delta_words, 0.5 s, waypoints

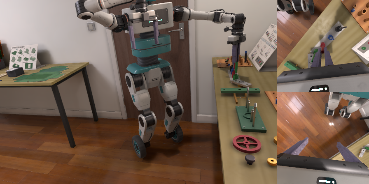R 14 188 1109, 0 100 0, 91 0 42, 128. L 591 401 1297, 0 100 1, 83 0 56, 13. Base. Camera 1264, -5 39 92, 99 13 0

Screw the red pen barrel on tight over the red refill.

R right 0 L near 1 cw 62 close 13 B500500500
